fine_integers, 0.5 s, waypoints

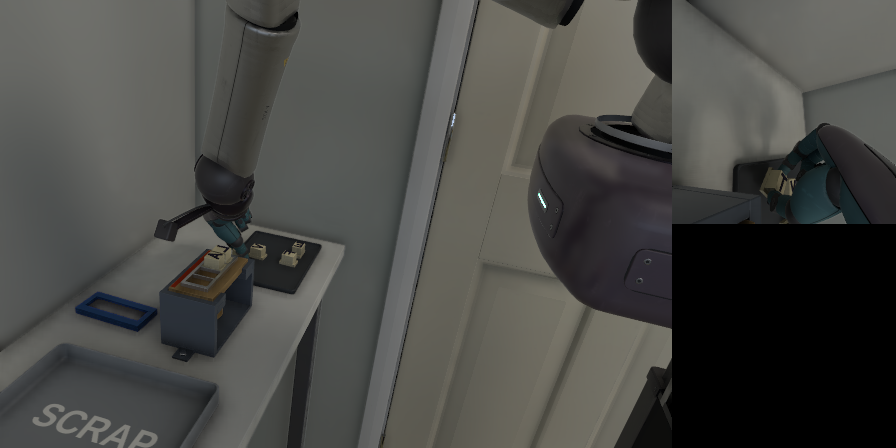R 562 -225 37, -28 -38 -88, 80 -60 0, 8, tips 15 30 124, 15 62 125, 7 44 70, -10 40 61, -21 40 55. Base. Camera 223 472 465, 22 -88 -42, -95 -29 12
56217,-22544,3712,25527,12749,-6340,837,1529,2961,12413,1537,6211,12537,651,4385,6972,-960,3985,6107,-2075,3995,5542,0,0,0

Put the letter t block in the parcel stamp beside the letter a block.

55203,-17886,13915,24696,13615,-6347,0,1620,4306,12031,1733,4892,12139,658,4395,6450,-957,4087,5727,-2121,4093,5171,-66,-49,-3
